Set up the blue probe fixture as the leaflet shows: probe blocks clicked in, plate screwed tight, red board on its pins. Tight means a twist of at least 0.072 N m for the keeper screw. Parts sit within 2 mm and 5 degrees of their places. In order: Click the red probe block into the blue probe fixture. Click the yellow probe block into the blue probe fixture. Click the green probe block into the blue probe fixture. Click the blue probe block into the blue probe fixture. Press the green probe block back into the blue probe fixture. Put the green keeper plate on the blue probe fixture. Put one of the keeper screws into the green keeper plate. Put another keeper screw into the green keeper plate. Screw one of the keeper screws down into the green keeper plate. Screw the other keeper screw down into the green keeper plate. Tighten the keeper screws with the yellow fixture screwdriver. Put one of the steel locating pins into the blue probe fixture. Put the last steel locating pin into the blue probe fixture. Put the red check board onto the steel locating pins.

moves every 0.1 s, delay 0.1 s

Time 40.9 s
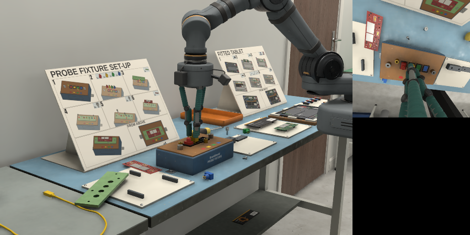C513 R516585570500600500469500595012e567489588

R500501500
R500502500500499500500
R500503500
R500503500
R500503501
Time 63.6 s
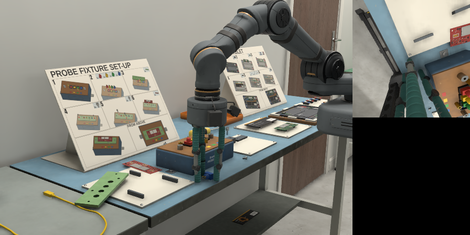C513 R522603533500600500404500527042e565504565

hold
hold
hold
R500497500
R500483501502504503500
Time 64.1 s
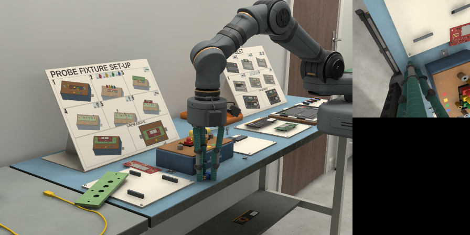C513 R522603533500600500404500528026e565504565

R499469503505509507500
R499467504508516512500
R498474506510522517500
R498479507510525521500
R498480507509525523500
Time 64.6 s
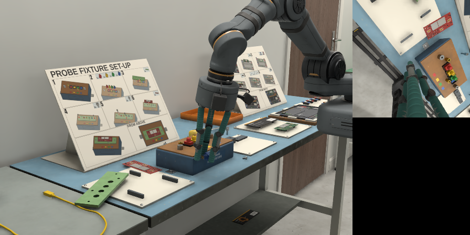C513 R521589535481597513417477551026e573495563

R498480508508524524500
R498481509506523525500
R498484511504522526500
R498486513503521527500
R498490515502520529500
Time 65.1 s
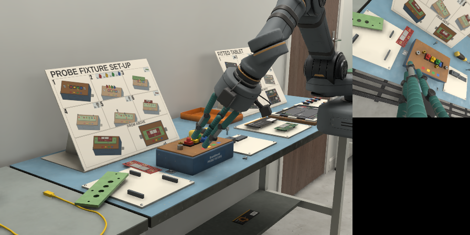C513 R520579540451579536464444574026e585491555

R499493516500519530500
R499496519499517531500
R499500521498515531500
R499506520497512531500
R500511516497510529500
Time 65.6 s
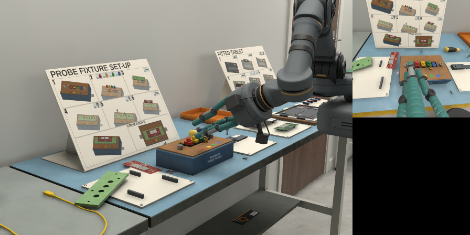C513 R520577550430547553522443579026e589498547

R501517511498506519500
R500520504499502509500
R500513502499501502500
R500505500
hold
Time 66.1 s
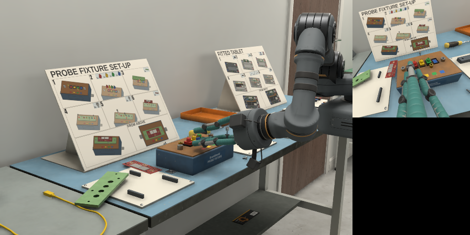C513 R520585554425531558541453578026e588512539

hold
R500505500
R501509500501499500500
R500507500
R500502500
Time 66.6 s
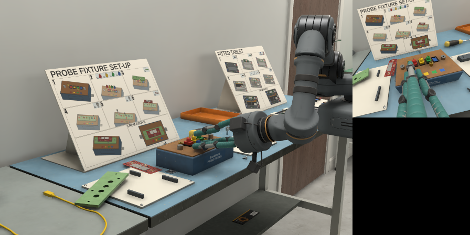C513 R520587554424531558540452578026e588513538

hold
hold
R500500500500500500510
R500500500500500500508
hold
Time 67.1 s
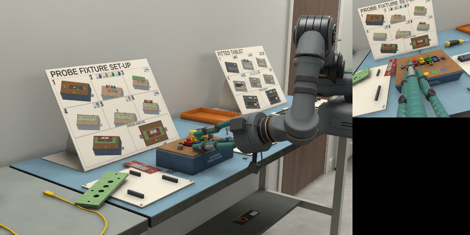C513 R520587554424531557540452578030e588513538

hold
R501499500
R502493498497500495500
R504487497495499490500
R502488499492498484500
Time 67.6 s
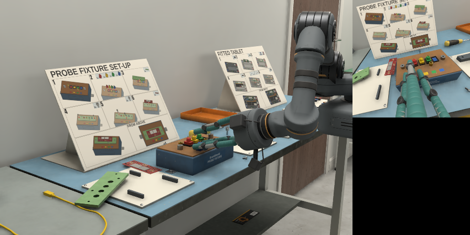C513 R520585553426536556537452580035e588511539

R500494501490498479500
R498498502488498476500
R498499502487497476500
R498498501487496477500
R498498501486496477500
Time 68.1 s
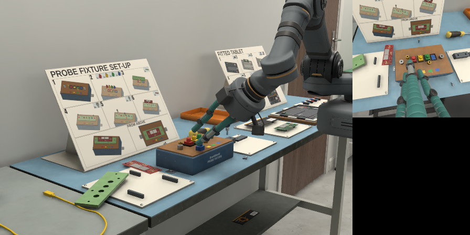C513 R521582553445572542515459590035e586492557

R498498500486495477500
R498498501486495477500
R499497501485495478500
R498497501485495478500
R498497501484495478500
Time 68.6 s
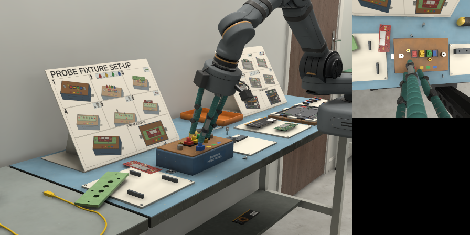C513 R520581554477596518494480598035e579486574

R499498500485495480500
R499498500490496488500
hold
R501500499499500499500
hold
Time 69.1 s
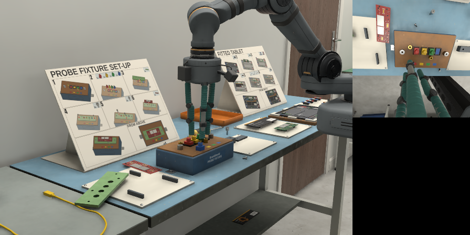C513 R519580554499600500485500599035e569490581

hold
hold
hold
R501508500500504500487
R501516500500507500500
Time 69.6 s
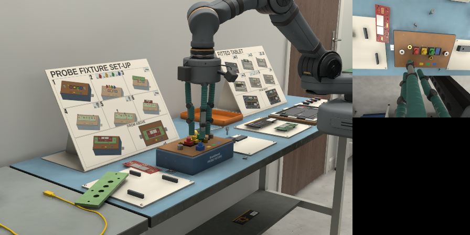C513 R519580554499600500486500599035e569490581

R500517500500505500500
R500512500
R500506500
hold
hold
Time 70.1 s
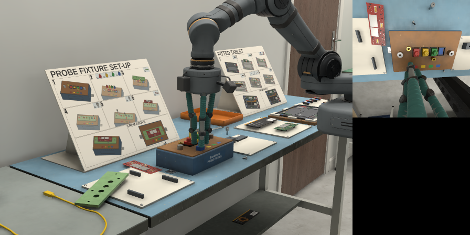C513 R520586554500600500492500600022e568492581

R500500500500500500488
R500501500
hold
hold
hold
R500499500
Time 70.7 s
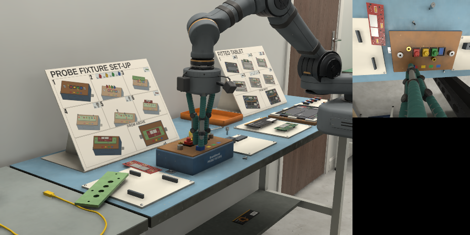C513 R520587554500600500492500600012e568492581

R500493500
R500486500
R500489500
hold
hold
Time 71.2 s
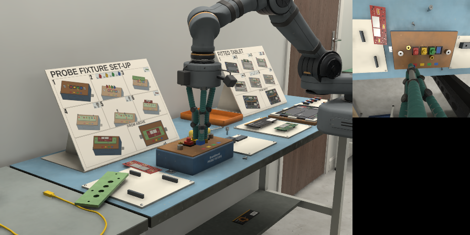C513 R520583554499600500492500600012e569491581

hold
hold
R500507500
R500514500
R500512500
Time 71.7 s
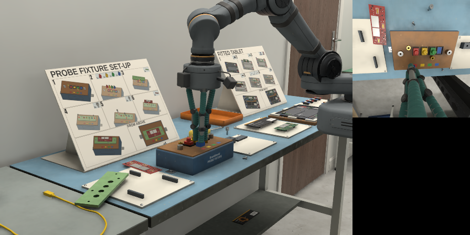C513 R520585554500600500492500600012e568491581

R500504500499501500500
hold
hold
R500500500500500500506
hold
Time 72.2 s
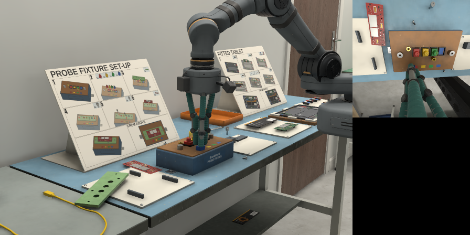C513 R520587554500600500493500600012e568492581

hold
hold
R500500500500503500500
R500500500500518500500
R500500500500534500500
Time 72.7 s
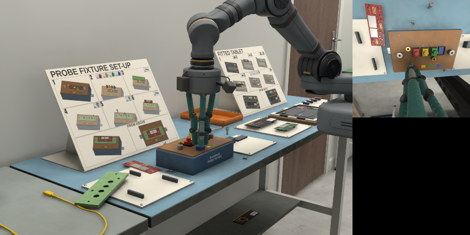C513 R520587554500600500498500600018e568492581

R500500499500542500500
R500500500500543500500
R500499500500543500500
R499499500500540500500
R500500500500525500500
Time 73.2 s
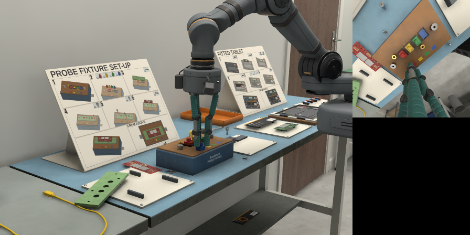C513 R520586554500600499568501573018e568491580

R500500500501509500500
hold
R500500500500500500500
hold
hold
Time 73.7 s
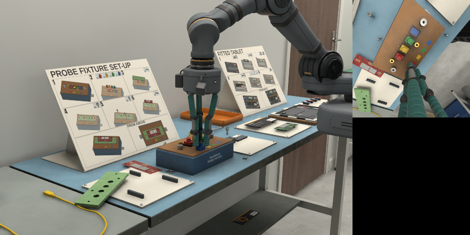C513 R520586554500600500579500562018e568491580

R500500500500500500491
hold
hold
hold
hold
hold
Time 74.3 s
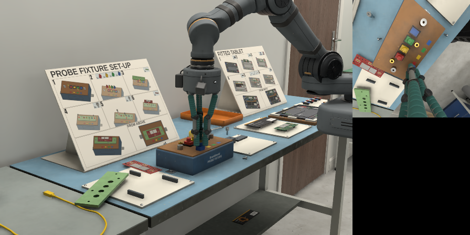C513 R520586554500600500579500562012e568491580

R500499500
R500493500
R500487500
R500489500
hold
hold
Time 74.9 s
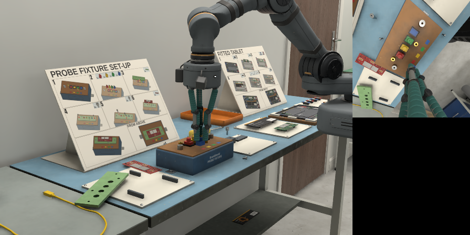C513 R520583554499600500579501562012e569490580

hold
R500508500
R500515499500499500500
R500512500
R500504500
